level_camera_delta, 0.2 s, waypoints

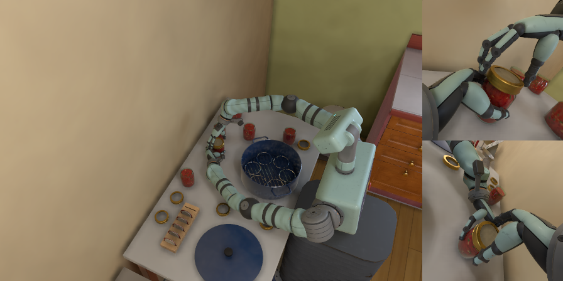R -24 1412 1196, 0 100 0, -78 0 -63, 77, tips 12 -6 105, 18 84 105, 4 84 105. L -24 1464 1197, 55 34 76, 81 0 -58, 58, tips 12 -4 104, 18 -74 106, 3 -75 105. Base. Camera 2345, -3 76 65, 100 4 0

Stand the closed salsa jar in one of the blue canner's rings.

R499501500500464500501t500500500i500500500m500500500 L500500500500500500485t504456489i499526497m501516498 B500500500
